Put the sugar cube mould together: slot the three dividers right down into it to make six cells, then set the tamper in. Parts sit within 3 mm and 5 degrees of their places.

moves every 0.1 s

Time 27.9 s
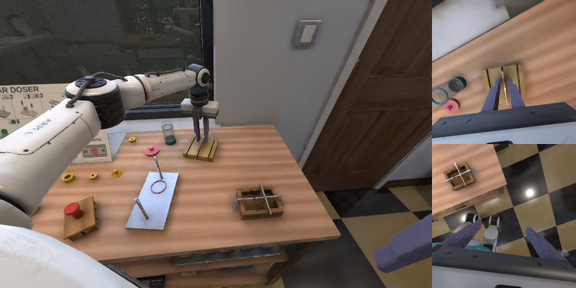C541 R571571261500600500591500458128e607486197 L484616388500600500598500478023e439541327 E524541

L500509500500500500500
hold
hold
L501500500500500500477
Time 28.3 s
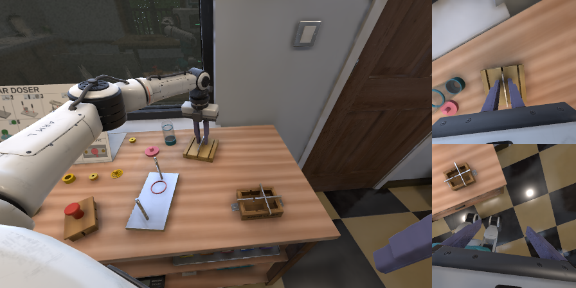C541 R571571261500600500591500458128e607486197 L484618388500600500598500478023e439542327 E524541

L500500500
L500500500
hold
hold
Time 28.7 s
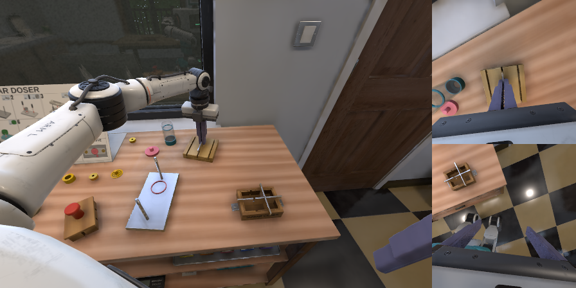C541 R571571261500600500591500458128e607486197 L484618388500600500598500478003e440542327 E524541

hold
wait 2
L500494500
L501486499
L503475496500499500500
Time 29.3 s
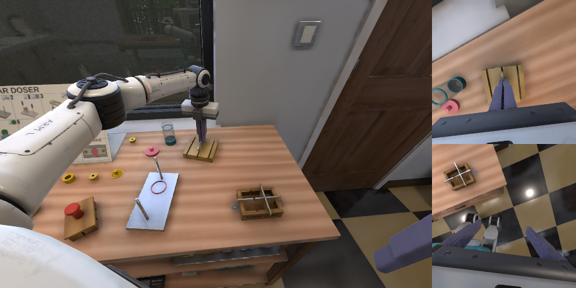C541 R571571261500600500591500458128e607486197 L484616388500600500598500478003e439541327 E524541

L507468490500498500500
L515474477500497500500
L523486465499495500500e489488498
L529495456499494500500
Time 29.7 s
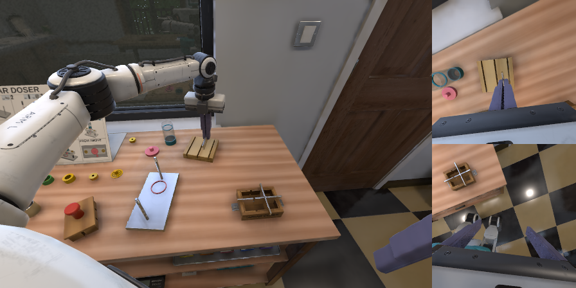C541 R571571261500600500591500458128e607486197 L490604379500600501599500483003e435534327 E524541

L532498451499493500500
L534500449499493500500
L534501448499493500500
L534501448499493500500e514497501
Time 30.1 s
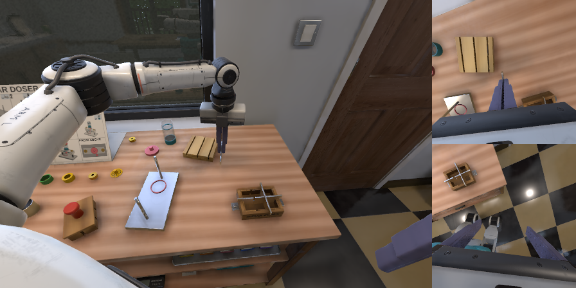C541 R571570261500600500591500458128e607485197 L503603360500600501600500492003e436533327 E524541

L534500449499493499500e516493500
L534500450499493499500
L532500451499493500500
L529499457499493500500
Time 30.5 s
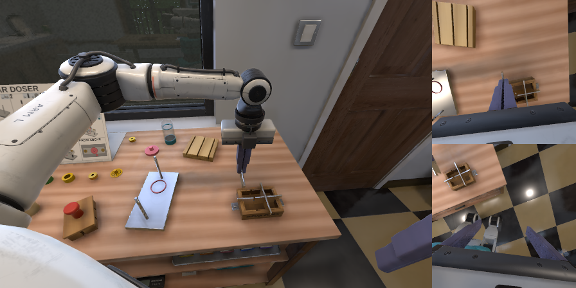C541 R571570261500600500591500458128e607485197 L518603337500600501600500502003e445531327 E524541

L523501465500495500500
L514504478500497500500
L507506490
L502508497
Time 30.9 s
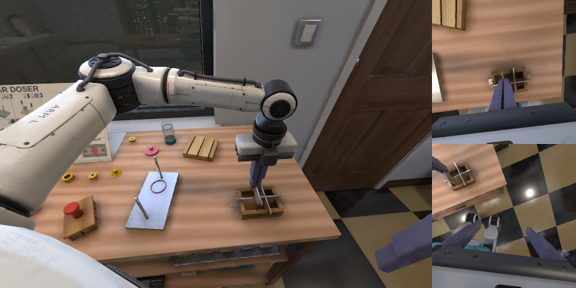C541 R571570261500600500591500458128e607485197 L526605324500600501600500509003e452531326 E524541

L500509499
L500507500
hold
L500501501
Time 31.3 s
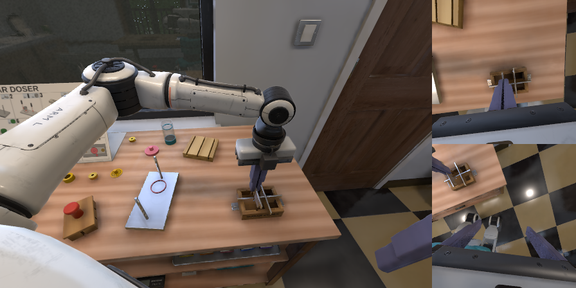C541 R571570261500600500591500458128e607485197 L526608324500600500600500509003e452533326 E524541

hold
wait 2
L500501500
L500503500
L500505499
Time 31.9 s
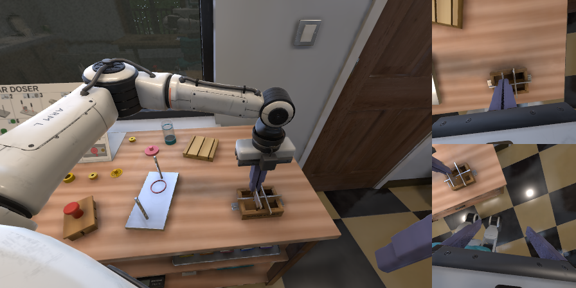C541 R571570261500600500591500458128e607486197 L526608324500600500600500509003e452533326 E524541

L500505499
L500505500
L500505500
L500505500
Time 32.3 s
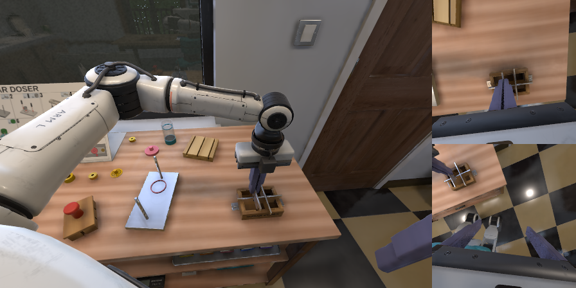C541 R571570261500600500591500458128e607486197 L526610324500600500600500509003e452534327 E524541

L500505500
L500505500
L500505500
L500506500
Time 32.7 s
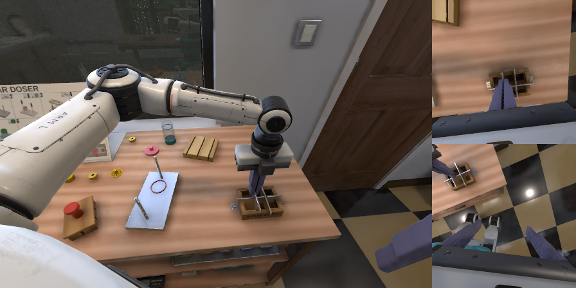C541 R571570261500600500591500458128e607486197 L526613324500600500600500509003e452535327 E524541

L500507500
L500508500e499500500
L500509500
L500510500500499500500
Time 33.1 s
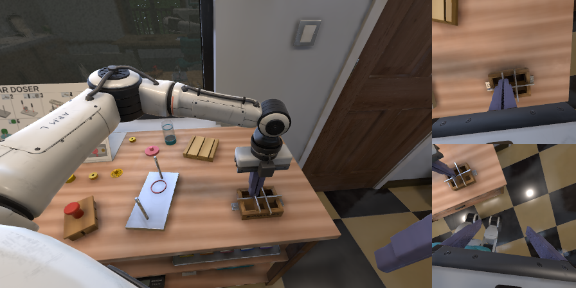C541 R571570261500600500591500458128e607486197 L527614324500600500600500509003e452536327 E524541

L500511500
L500510500
L500510500
L500509500
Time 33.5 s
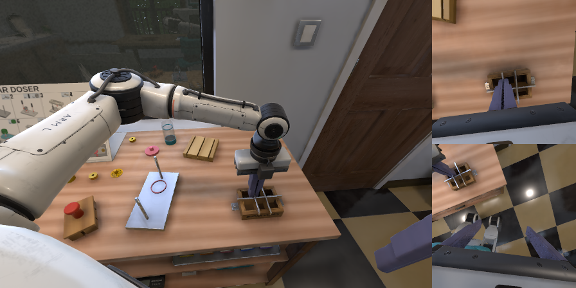C541 R571570261500600500591500458128e607486197 L527617324500600500600500510003e453537327 E524541

hold
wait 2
L500505500
L500506500
L500507500
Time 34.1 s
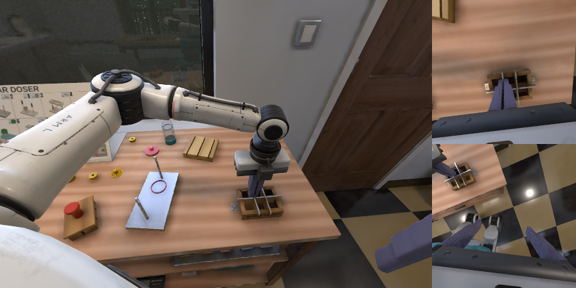C541 R571570261500600500591500458128e607486197 L527617324500600500600500510003e453537327 E524541

L500508500
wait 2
L500504500500500500517
L500502500
hold
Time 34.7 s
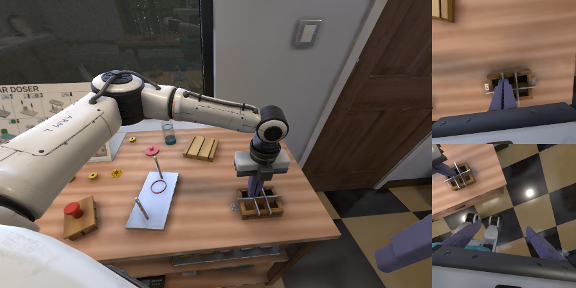C541 R571570261500600500591500458128e607486197 L526618324500600500600500510003e452538327 E524541

hold
hold
hold
hold
hold
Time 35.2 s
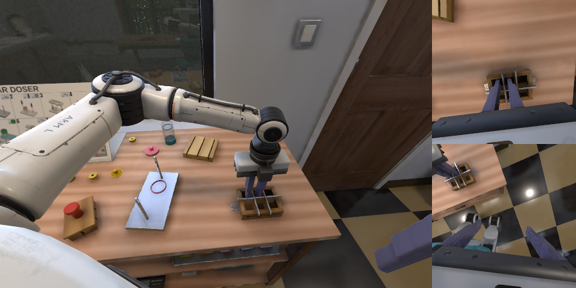C541 R571570261500600500591500458128e607486197 L526618324500600500600500510020e452538327 E524541

L500494501
L499486500
L495475499
L489465498
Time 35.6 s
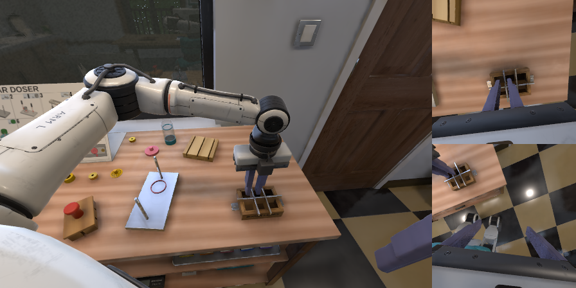C541 R571570261500600500591500458128e607486197 L525610323500600500600500510020e451535327 E524541

L476459497e475476500
L461459495500500500534
L449462494
L443467493
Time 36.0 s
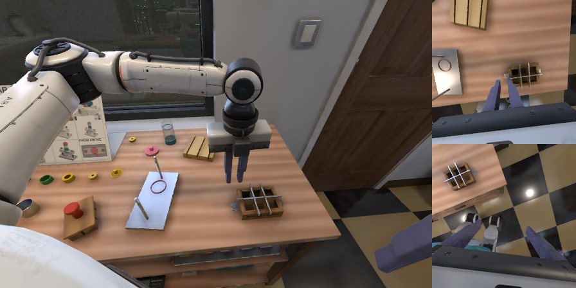C541 R571570261499600500591501458128e607486197 L507593321501600501600499510020e434526326 E524541

L441480492
L440492492
L439498492e443504479
L440500493e444507474
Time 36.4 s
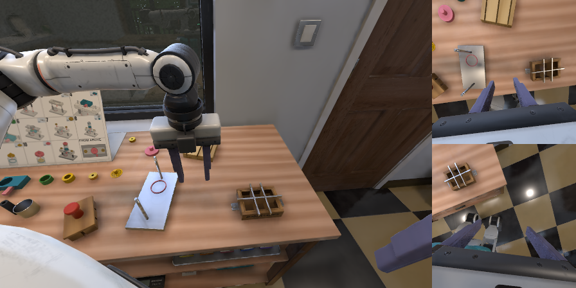C541 R571570261499600500591501458128e607486197 L481589318501600501600499510054e408526319 E524541

L440501492e445511468
L440501492e447513462
L440501492
L439501492
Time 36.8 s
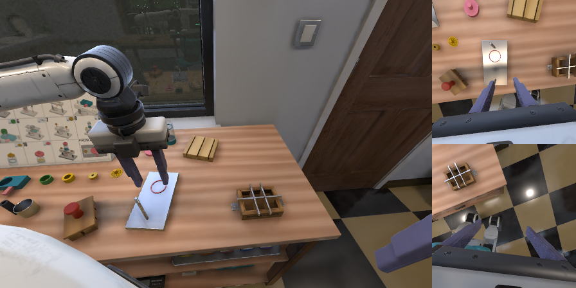C541 R571570261499600500591501458128e607486197 L455589315501600501600499510054e384532302 E524541

L439500492
L440500493
L440501493
L440501492e481523442
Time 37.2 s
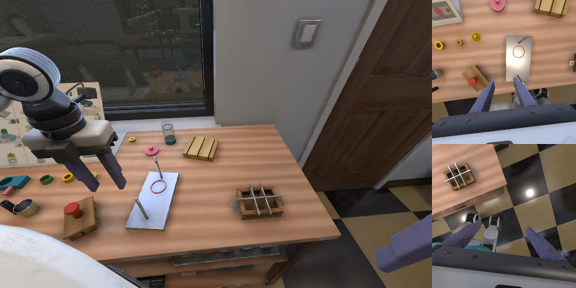C541 R571570261499600500591501458128e607486197 L432589312501600501600499510054e368541276 E524541

L440501492e487519443
L442501493499501501500e491505445
L449502494e494491450
L459504495e498484461
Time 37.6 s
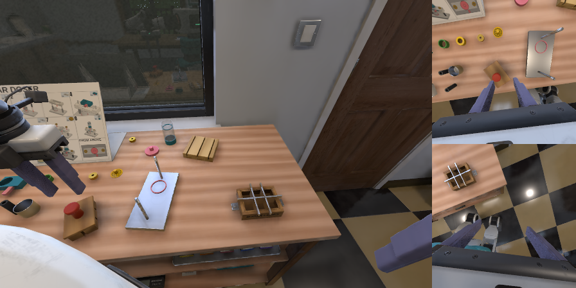C541 R571570261500600500591500458128e607486197 L406590308502600500600499509054e363545252 E524541

L474510497e500487475
L488518499e500491484
L496523500e501496492
L499524500e500499494
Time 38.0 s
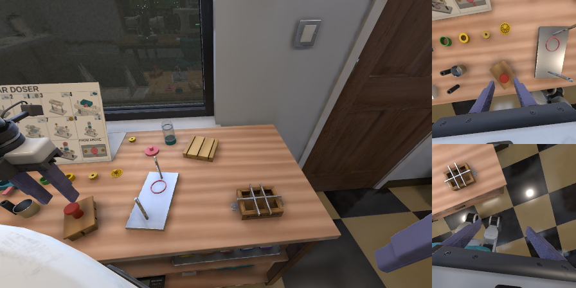C541 R571570261500600500591500458128e607485197 L401598308501600500600499509054e363540244 E524541

L500518500
L500510500
hold
hold
hold
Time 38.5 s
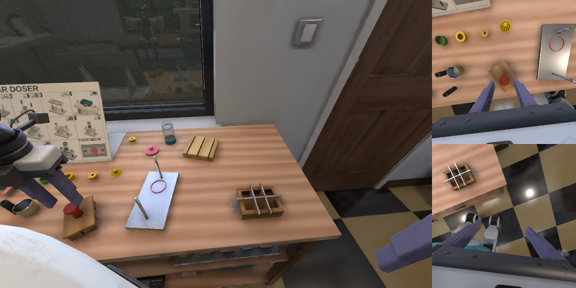C541 R571570261500600500591500458128e607485197 L401601308500600500600500509054e364540243 E524541

L500506500
L501512499
L501516499
L500517500
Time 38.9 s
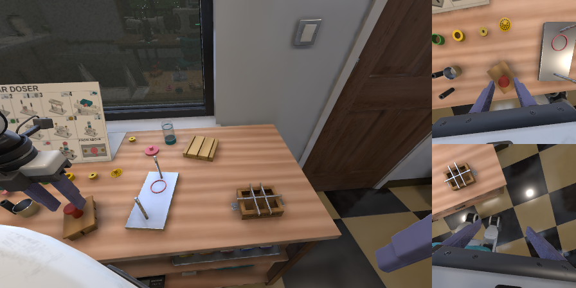C541 R571570261500600500591500458128e607485197 L401606308500600500600500509054e364539243 E524541

L500514500
L500509500
L500505500
hold
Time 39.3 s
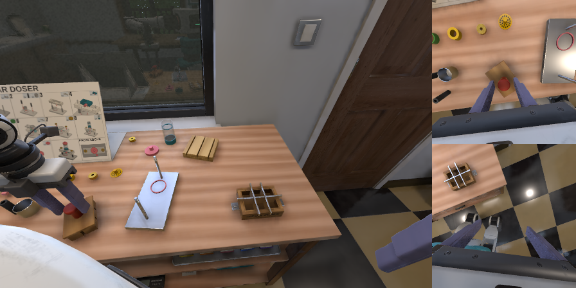C541 R571570261500600500591500458128e607485197 L401610308500600500600500509054e364539243 E524541

hold
L500499500500500500460
L500499500500500500460
L500500500500500500460
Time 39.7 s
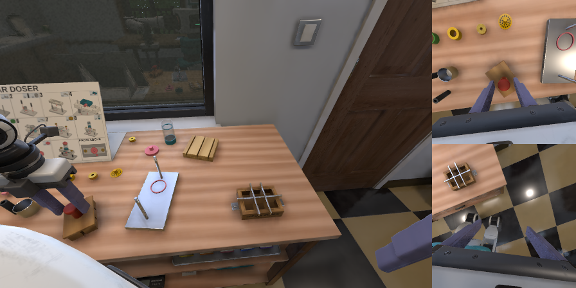C541 R571570261500600500591500458128e607485197 L401610308500600500600500509050e364539243 E524541

hold
L500500500500500500461
hold
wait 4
L500494500e500504498
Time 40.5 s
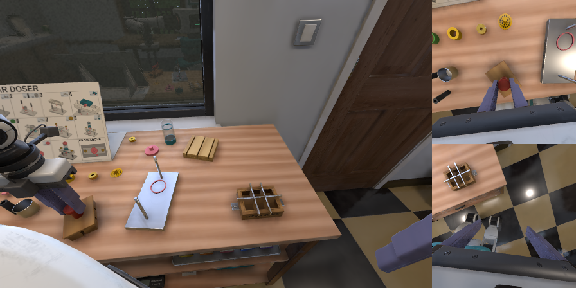C541 R571570261500600500591500458128e607485197 L401610308500600500600500509032e364539243 E524541

L500486500
L500474500
L501463500
L504457501500499500500
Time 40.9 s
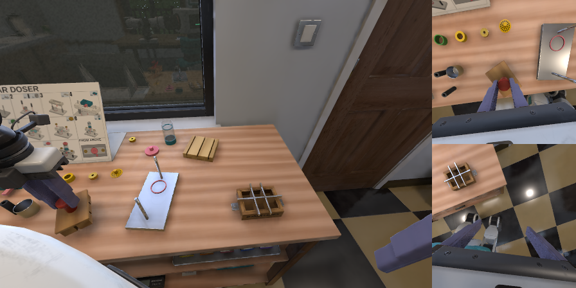C541 R571570261500600500591500458128e607485197 L401602308500600500600500509032e364540243 E524541

Re500500500 L509457501500497500500e499491514
L523457503500494501500e500479525
L539459504500491500500e502481541
L552467505500488500500e505496559
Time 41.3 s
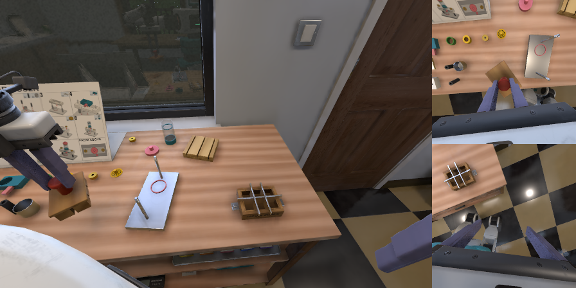C541 R571570261500600500591500458128e607485197 L409582308499600500599501516032e364533254 E524541

L559477506500486499500
L562488506499485499500
L562497506499485499500
L562500506500485499500
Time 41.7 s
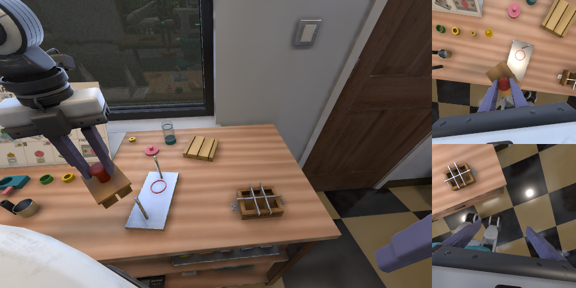C541 R571570261500600500591500458128e607485197 L434574311499600500593501536032e373537288 E524541

L562500506500485499500e548508566
Re501498501 L562500506500485499500e550495554
L562500506500485499500e548482541
L562500506501485499500e548474533
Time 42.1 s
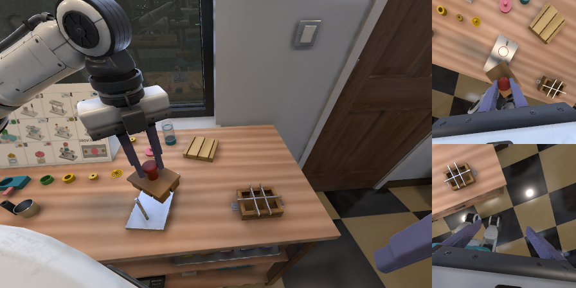C541 R571571261500600500591500458128e607486197 L464575314499600499581501558032e395536313 E524541

L561499506501484499500e548467525
L561499506501484499500e550469520
L561500507500485499500e553479517
L562500507500485499500e557487514
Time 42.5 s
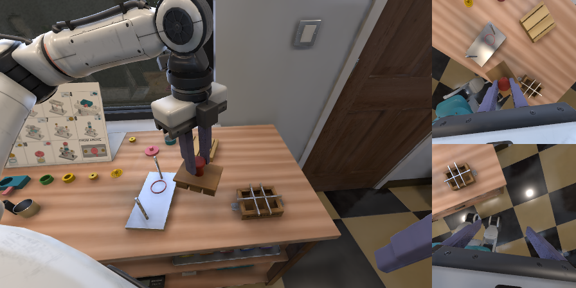C541 R571570261500600500591500458128e607485197 L491574316499600500566501575032e419524323 E524541

L562500507501485499500e556489509
L561501507501485498500
L560504507501485498500
L553512507501487499500
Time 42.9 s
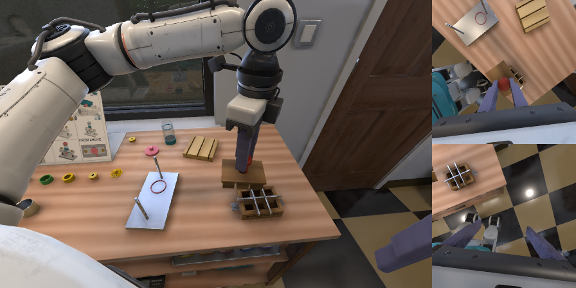C541 R571570261500600500591500458128e607485197 L518575318499600500547501588032e444520325 E524541

L543521506501489499500
L527529505500493499500
L512534503500497499500
L504533503
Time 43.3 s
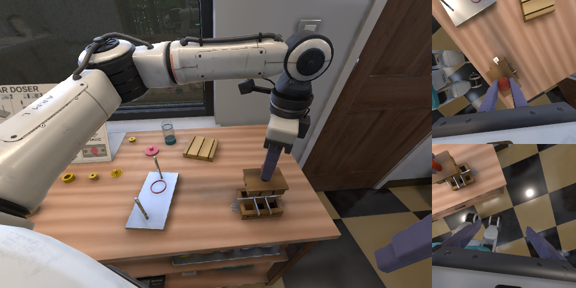C541 R571570261500600500591500458128e607486197 L531587320499600500537501593032e456526325 E524541

L501528502
L500519501
L499510500e497502501
Le499498500
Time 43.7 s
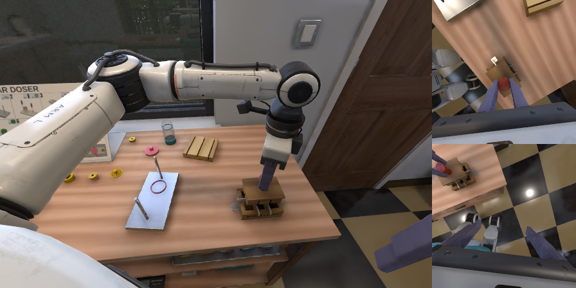C541 R571570261500600500591500458128e607485197 L531596320500600500537500593032e456530325 E524541

hold
hold
hold
L500500500
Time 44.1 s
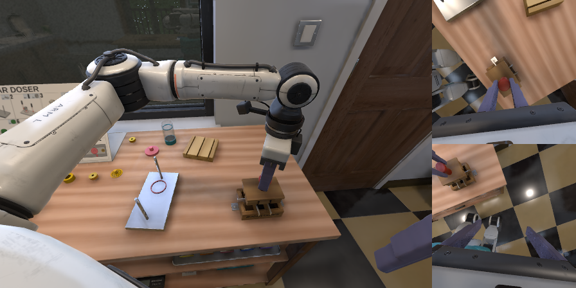C541 R571571261500600500591500458128e607486197 L531596320500600500537500593032e456530325 E524541

L500502500
L501504500
L501505500
L500506500
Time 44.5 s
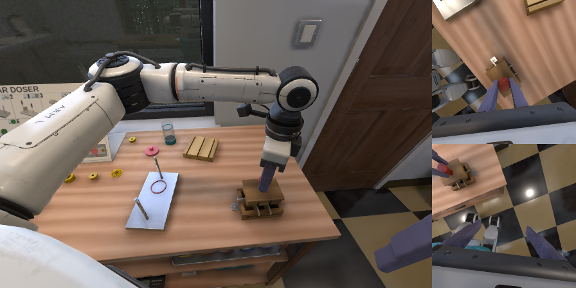C541 R571571261500600500591500458128e607486197 L531598320500600500537500593032e456531325 E524541

L500506500
L500505500
L500505500
L500505499
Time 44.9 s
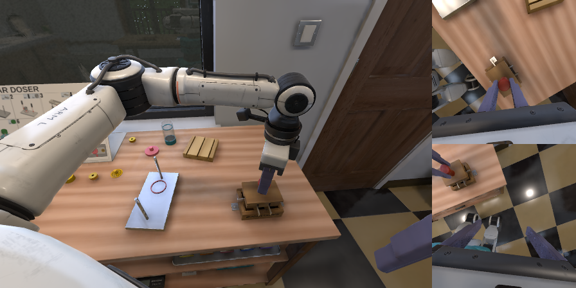C541 R571571261500600500591500458128e607486197 L531600320500600500537500593032e456532326 E524541

L500505499
L500505500
L500505500
L500504500
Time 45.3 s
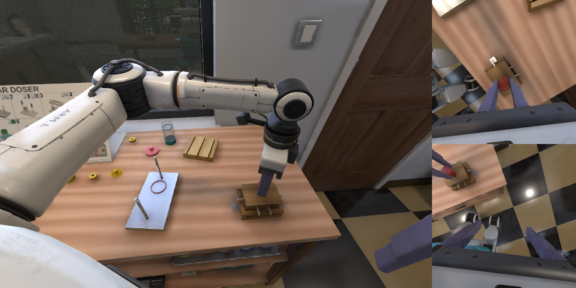C541 R571571261500600500591500458128e607486197 L531603320500600500537500593032e456533326 E524541

L500504500
L500505500
L500506500
L500505500
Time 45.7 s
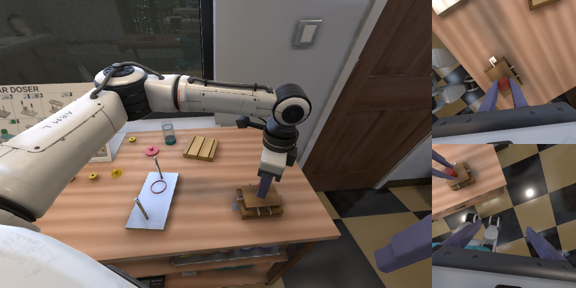C541 R571571261500600500591500458128e607486197 L531605320500600500537500593032e456535326 E524541

L500505500
L500505500
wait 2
L499502500500500500522
L499501500
hold
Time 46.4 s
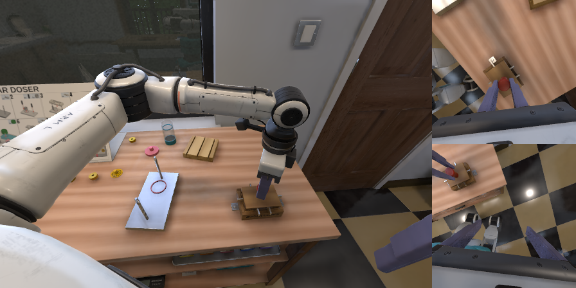C541 R571571261500600500591500458128e607486197 L531606320500600500537500593032e456535326 E524541

hold
hold
hold
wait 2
L500496500
